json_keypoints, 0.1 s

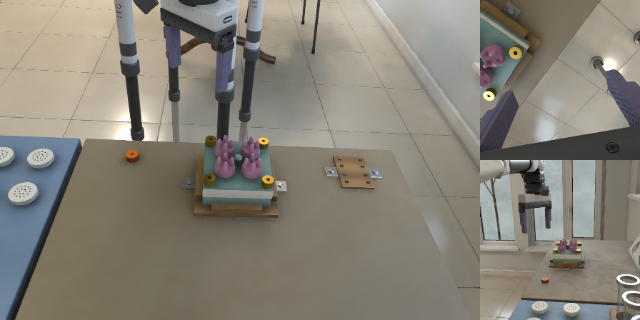R 516 248 158, 0 0 -100, -32 -95 0, 93. Base. Camera 1017 473 489, -70 -19 -69, -34 94 8
{"arm": {"points": [516.0, 248.8, 277.9, 534.0, 301.8, 157.7, 497.5, 194.9, 158.1]}, "base": [0.0, 0.0, 0.000]}

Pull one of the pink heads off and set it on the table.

{"arm": {"points": [532.9, 268.1, 268.9, 557.5, 294.3, 148.7, 507.4, 241.2, 149.0]}}
